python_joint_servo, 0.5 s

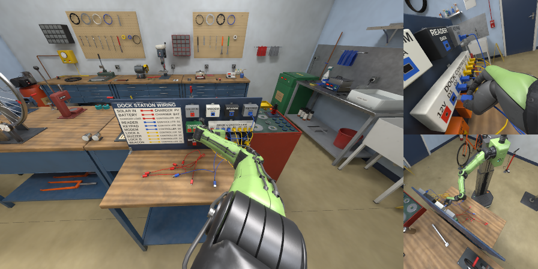R joints 7 62 73 -92 156, 364 -758 212, 34 -71 -62, -89 -45 2, 3, tips 18 34 123, 20 59 124, 7 45 62, -10 43 56. Torso joints 832. Base. Head -60 36. Camera 94 -76 724, 41 -70 -58, -86 -50 0
arm.servo_j([0.125, 1.076, 1.279, -1.609, 2.723])
arm.gripper.move(0.003)
arm.move_thumb(0.018, 0.034, 0.123)
arm.move_index(0.020, 0.059, 0.124)
arm.move_middle(0.007, 0.045, 0.062)
arm.move_ring(-0.010, 0.043, 0.056)
torso.move(0.832)
base.move(0.000, 0.000, 0.000)
head.move(-1.044, 0.620)

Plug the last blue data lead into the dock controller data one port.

arm.servo_j([0.124, 1.077, 1.279, -1.608, 2.724])
arm.gripper.move(0.000)
arm.move_thumb(0.023, 0.058, 0.113)
arm.move_index(0.020, 0.036, 0.114)
arm.move_middle(0.007, 0.044, 0.063)
arm.move_ring(-0.010, 0.042, 0.056)
